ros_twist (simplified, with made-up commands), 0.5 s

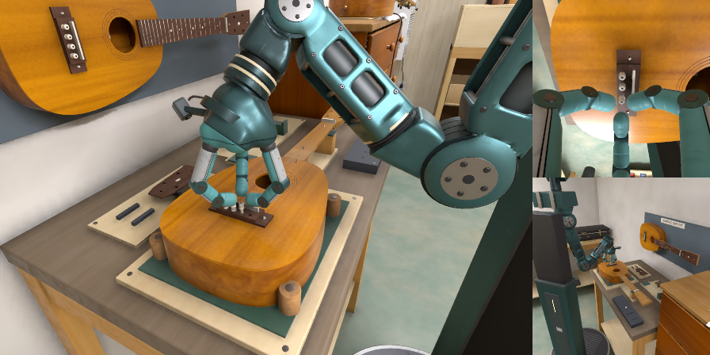R 390 -155 104, 5 2 -100, -97 -26 -5, 16, tips 0 -16 136, 14 8 137, -14 8 136. Base. Camera 457 192 343, -25 -83 -50, -95 30 -2

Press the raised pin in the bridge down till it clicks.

twist: {linear: {x: 0.000, y: -0.003, z: 0.000}, angular: {x: -0.02, y: 0.08, z: 0.02}}
gripper: {position: 0.000}
thumb: {thumb_x: 0.000, thumb_y: 0.016, thumb_z: 0.000}
index: {index_x: -0.015, index_y: -0.008, index_z: 0.000}
middle: {middle_x: 0.012, middle_y: -0.006, middle_z: 0.000}
cmd_vel: {linear: {x: 0.000, y: 0.000}, angular: {z: 0.000}}
